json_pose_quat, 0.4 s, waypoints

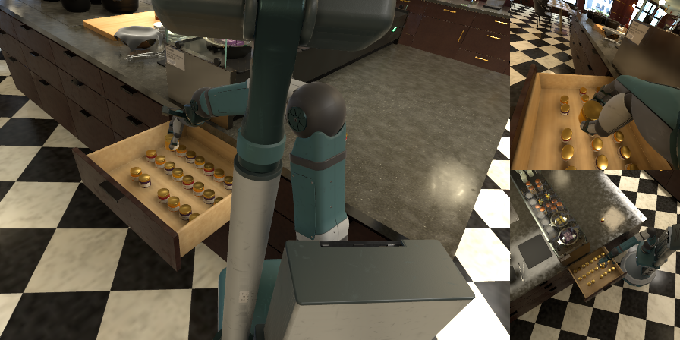R 505 351 266, -5 38 -92, 99 14 0, 34, tips 16 21 124, 21 70 125, 4 70 125. Camera -324 219 830, 77 -13 -63, -8 -99 10
{"arm": {"position": [0.505, 0.351, 0.266], "rotation": [0.147, -0.642, -0.741, -0.128], "gripper": 0.034, "thumb": [0.016, 0.021, 0.124], "index": [0.021, 0.070, 0.125], "middle": [0.004, 0.070, 0.125]}}

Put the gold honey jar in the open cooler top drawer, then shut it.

{"arm": {"position": [0.502, 0.450, 0.207], "rotation": [0.157, -0.596, -0.779, -0.120], "gripper": 0.019, "thumb": [0.017, 0.041, 0.119], "index": [0.020, 0.057, 0.122], "middle": [0.005, 0.063, 0.124]}}
